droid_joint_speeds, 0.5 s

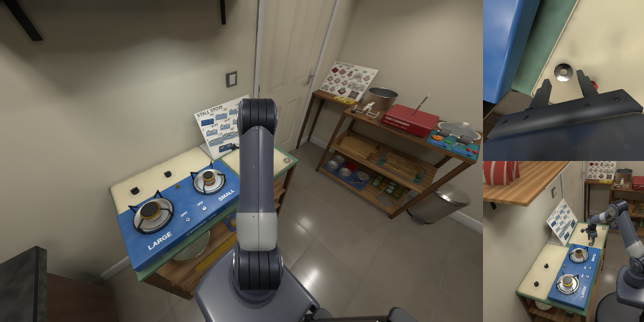R joints 40 50 79 0 51 -88, 447 -322 56, 1 0 -100, 74 -67 1, 53. Torso joints 521. Base. Camera 3 100 729, 54 -46 -71, -64 -76 0

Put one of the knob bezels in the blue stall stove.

[0.00, 0.14, 0.00, 0.00, -0.13, 0.00, 0.52, 0.000, 0.000, 0.000, 0.000]
